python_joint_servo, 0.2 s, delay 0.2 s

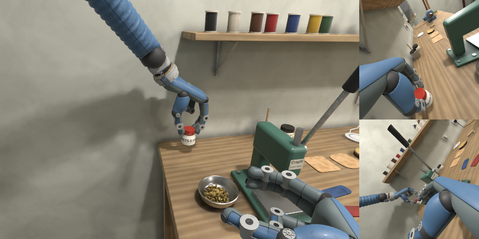R joints 49 72 95 117 -124 22 96, 566 -170 182, 2 100 -3, 100 -2 -4, 104, tips 26 10 198, 42 140 200, 11 140 200, -19 64 106. L joints 118 -7 -3 69 56 -23 -74, 884 153 111, 1 5 -100, -85 52 1, 36, tips 26 -42 198, 41 -104 199, 12 -104 200, -19 -69 90. Torso joints 314. Camera 226 -229 480, 77 50 -40, 55 -83 2
right.servo_j([0.855, 1.265, 1.653, 2.037, -2.159, 0.382, 1.671])
right.gripper.move(0.104)
right.move_thumb(0.026, 0.010, 0.198)
right.move_index(0.042, 0.140, 0.200)
right.move_middle(0.011, 0.140, 0.200)
right.move_ring(-0.019, 0.064, 0.106)
left.servo_j([2.053, -0.115, -0.056, 1.205, 0.977, -0.393, -1.292])
left.gripper.move(0.036)
left.move_thumb(0.026, -0.042, 0.198)
left.move_index(0.041, -0.104, 0.199)
left.move_middle(0.012, -0.104, 0.200)
left.move_ring(-0.019, -0.069, 0.090)
torso.move(0.314)

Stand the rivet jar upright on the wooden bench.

right.servo_j([0.856, 1.265, 1.652, 2.037, -2.161, 0.383, 1.673])
right.move_ring(-0.019, 0.064, 0.107)
left.servo_j([2.003, -0.098, -0.020, 1.193, 0.987, -0.309, -1.319])
left.gripper.move(0.021)
left.move_thumb(0.032, -0.074, 0.189)
left.move_index(0.038, -0.087, 0.194)
left.move_middle(0.011, -0.090, 0.194)
